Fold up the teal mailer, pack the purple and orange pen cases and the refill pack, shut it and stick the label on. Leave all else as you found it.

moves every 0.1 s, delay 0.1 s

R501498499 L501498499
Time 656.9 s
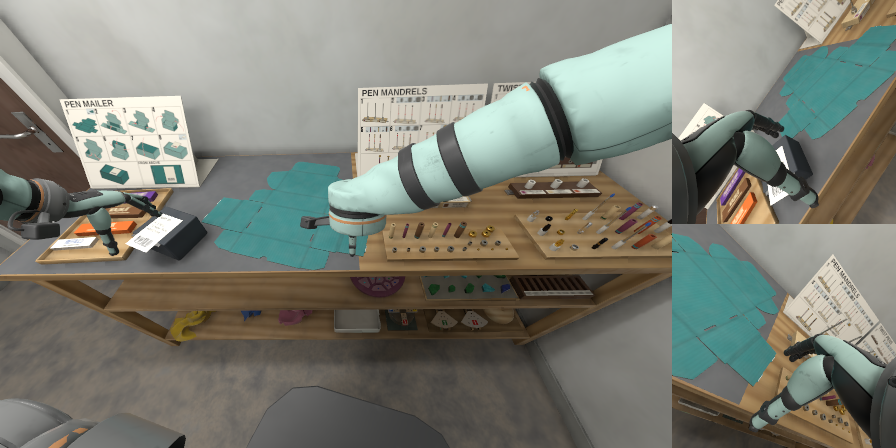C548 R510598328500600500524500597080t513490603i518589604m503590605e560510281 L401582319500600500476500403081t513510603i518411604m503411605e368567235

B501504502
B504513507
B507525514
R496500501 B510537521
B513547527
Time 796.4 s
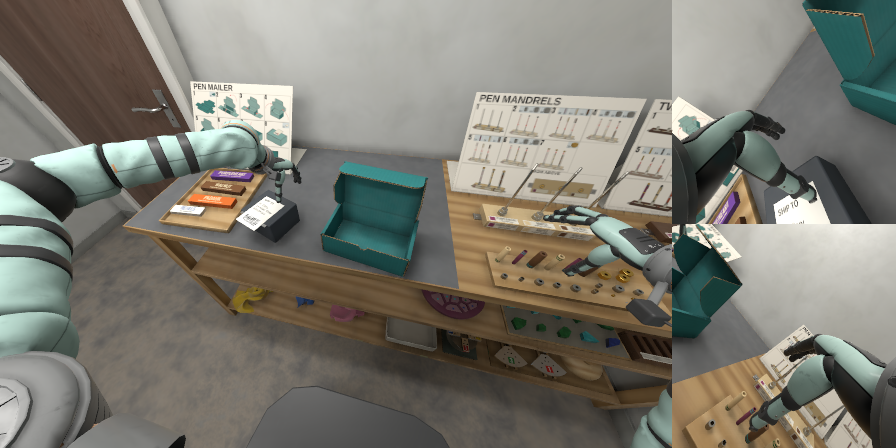C548 R603587309494588547491453588080t513490603i518589604m504589606e599617226 L463600374500600499458499409079t513507604i518415605m503415606e399546303

R551508481509494500500e504500486 L470499543501480500500
R533504487506496500500e504498493 L480498528501487501500
R512501495 L492499510
R501499498
hold
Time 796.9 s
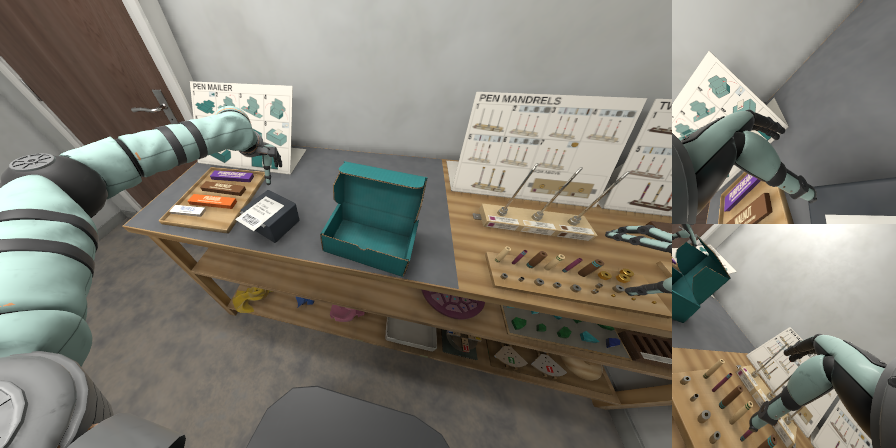C548 R623590301488581557485442580080t513490603i518589604m504589605e600618219 L451600391500600499484499401079t513507604i518415605m503415606e405547307

R499499499500500500500
hold
B501502500
B503510500
R498498500 B506522500
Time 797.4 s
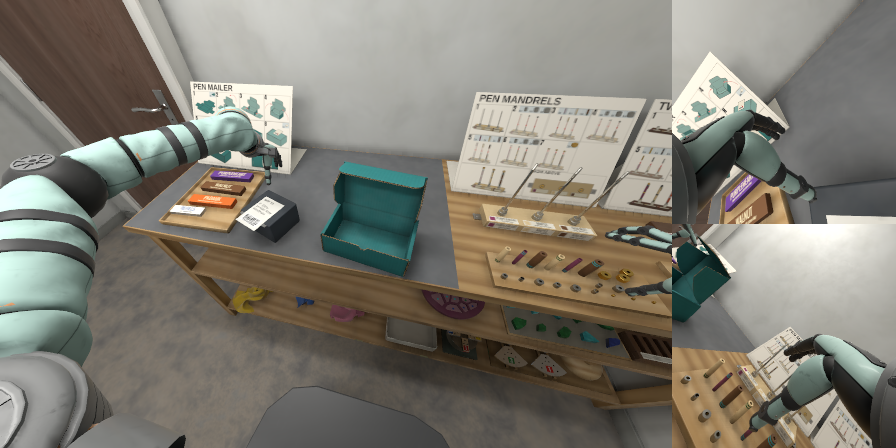C548 R623590301489581557485442580080t513490603i518589604m504589606e600618219 L451600392500600499484499401079t513507604i518415605m503415606e405548308

B510533501
B513543501
B516552501
B517557501
B518558501
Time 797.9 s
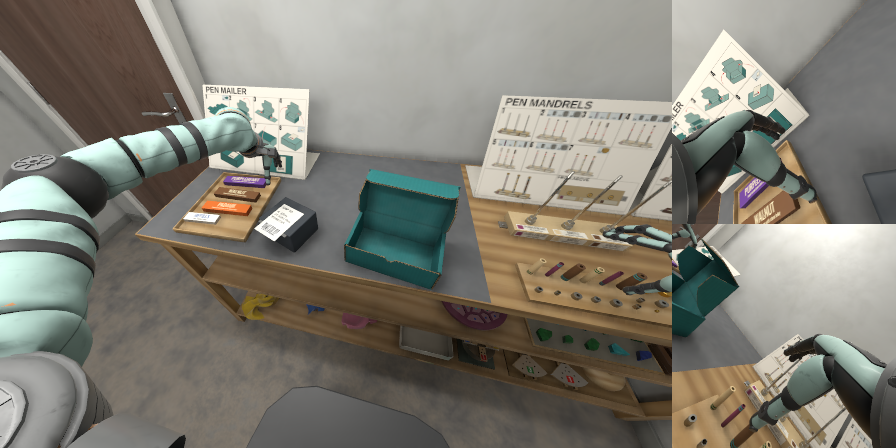C548 R623590302489581557484442580080t513490603i518589604m504589605e600618220 L450600392500600499484499401079t513507604i518415605m503415606e405548308

B517557501
B516553501
B514546501
B511536501
B507525500
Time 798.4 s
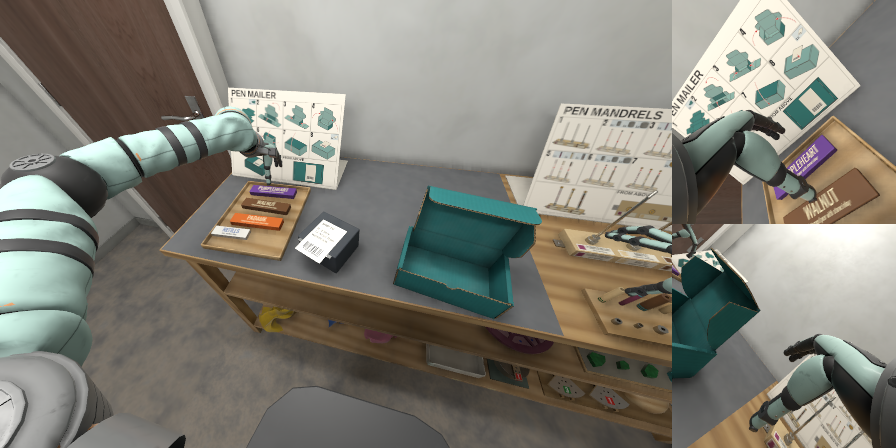C549 R624589301489582557484442580080t513490603i518589604m504589605e602618218 L451601391500600499484499401079t513507604i518415605m503415606e407547307

B504512500
L504495496
hold
hold
hold
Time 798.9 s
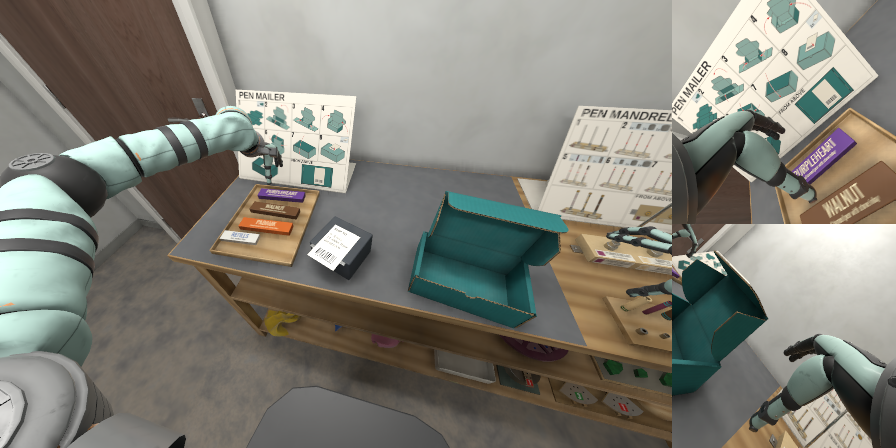C548 R624590301489581557485442580080t513490603i518589604m504589606e600618219 L451600391500600500484500401079t513507604i518415605m503415606e405547308

hold
hold
hold
hold
L501512506t500496500i500505500m500503499
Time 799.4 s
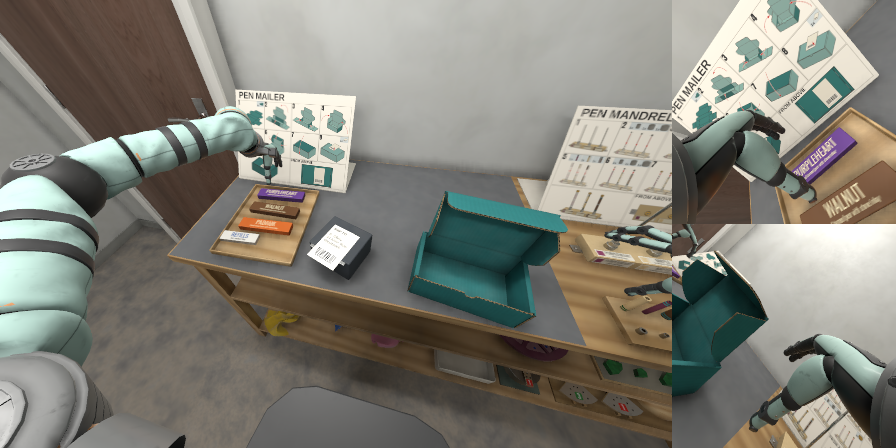C548 R623590301489581557484442580080t513490603i518589604m504589605e601618219 L451600392500600499484499401079t513507604i518415605m503415606e406548307

L500526514501501500500t500490500i500510500m500509499
L500530512t500488500i500512500m500512500
L499526505t500489500i500511500m500513500
L499514500t500496500i500505500m500505500
Lt500495500i500504500m500504500
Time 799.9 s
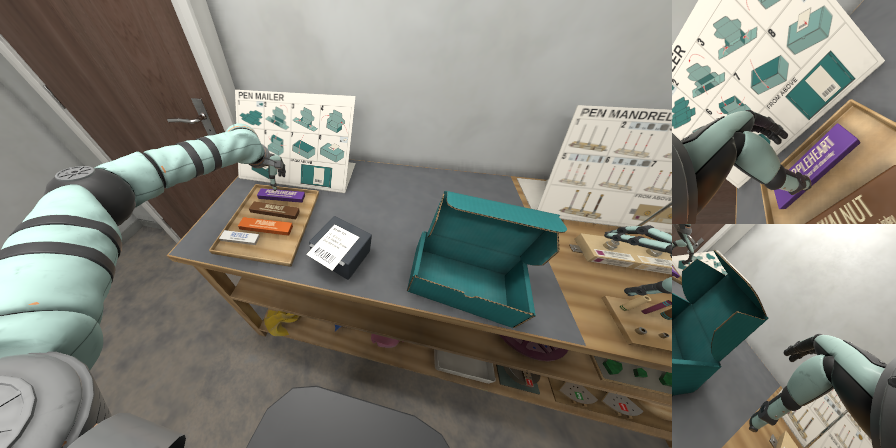C548 R623590301489581557485442580080t513490603i518589604m504589605e600618219 L451612396500600500483500401054t513495605i517428605m503427605e410555310

Lt500492500i500505500
L500499499t500499500i500501500
L500501499t500497500i500503500m500502500
L500509499500501500500t500501500i500499500m500501500
L500517498
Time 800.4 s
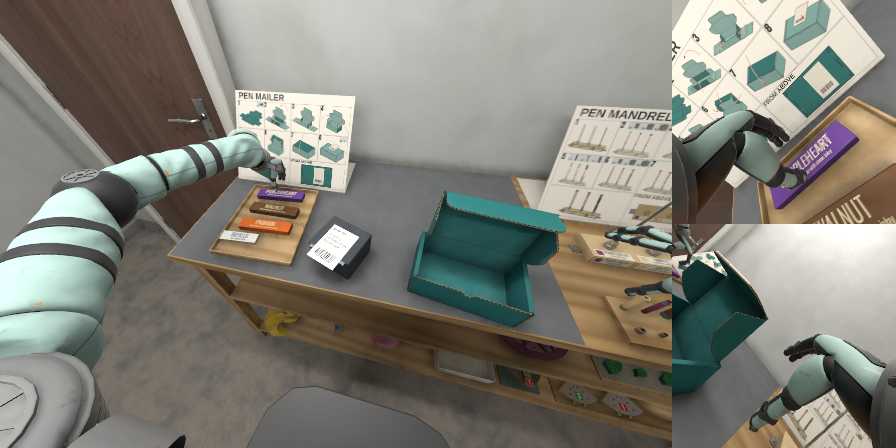C548 R623590301489581557485442580080t513490603i518589604m504589606e600618219 L451614396500600500483500401044t513489605i517433605m504431605e410556310

L499518498500501500500
L499516499
L500513499
L500510498
L500505498
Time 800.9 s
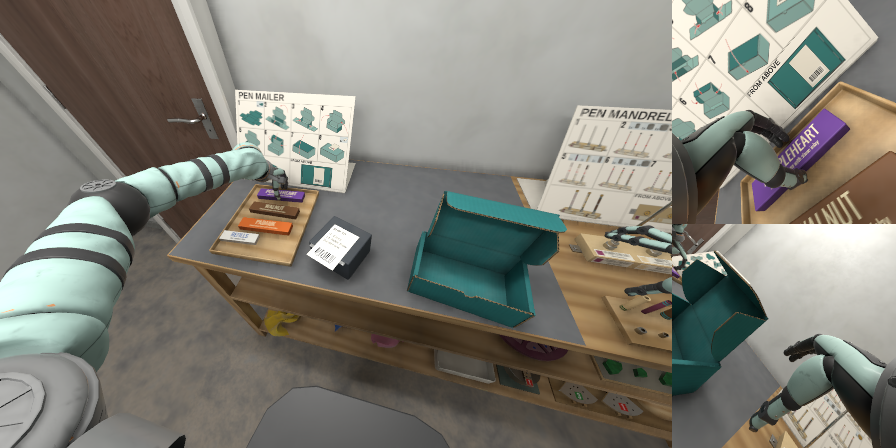C548 R623590301489581557485442580080t513490603i518589604m504589606e600618219 L451624396500600500482500402045t513489605i517432605m504432605e412561310

L500500499
hold
Lm500499500
hold
hold
Lm500498501
L499498499
hold
L499499499
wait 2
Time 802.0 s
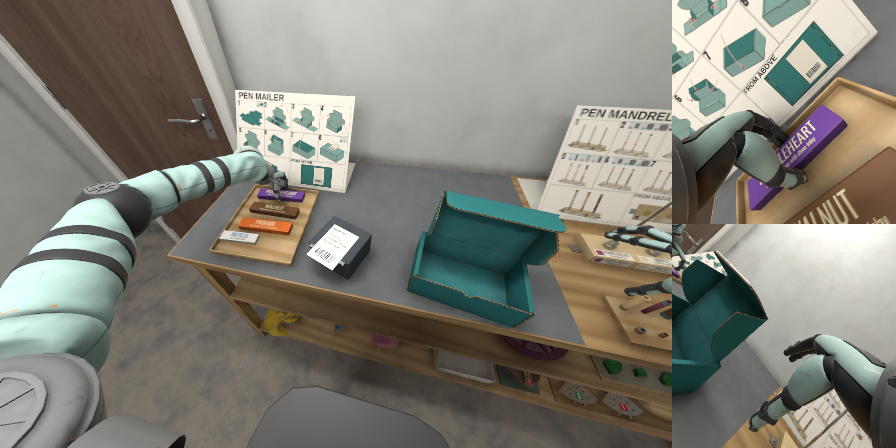C548 R623590301489581557485442580080t513490603i518589604m504589606e600618219 L451625396500600500482500402045t513489605i517432605m504432606e412562311

Lt500495500i500505500m500505500
hold
Lt500495500i500505500m500506500
Lt500495500i500505500m500506500
Lt500499500i500501500m500501500
Lt500494499i500503499m500501499
Lt501488498i500506499m500503499
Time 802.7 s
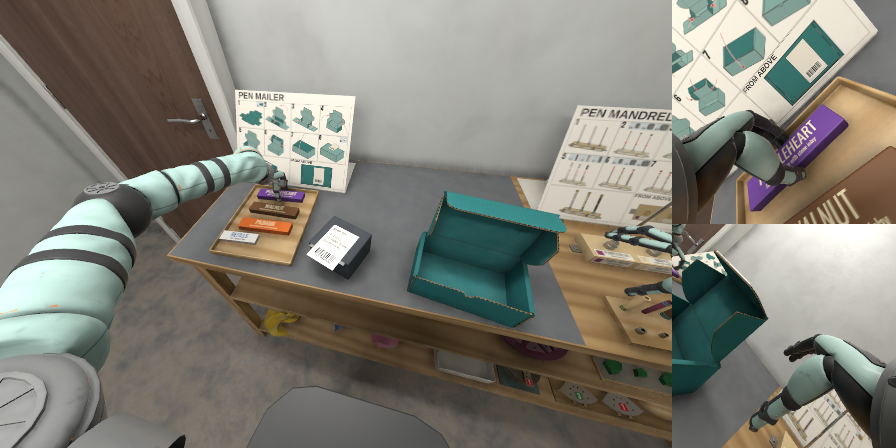C548 R623590301489581557485442580080t513490603i518589604m504589606e600618219 L451625396500600500482500402035t513485605i517437605m504437606e412562310

Lt501485497i500508498m500505498
L500491499t501487497
L500479499t501486497i500510498m500506498
L501466496
L504455492500501500500m500506499e492475497
L512453483500502500500
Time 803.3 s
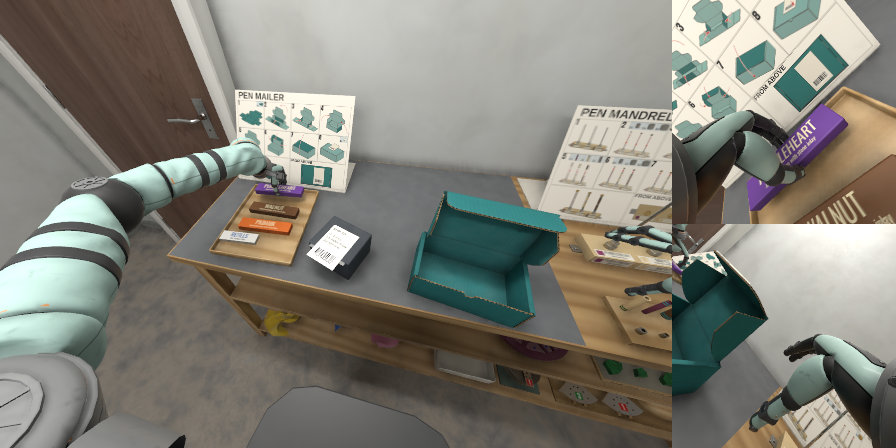C548 R623590301489581557485442580080t513490603i518589604m504589606e600618219 L451617396500600500482500402033t513484605i518438605m504438605e410558310

L522460471500503500500
L530473464500504500500
L536486460499504500500
L539495458499504500500
L541498458499504500500
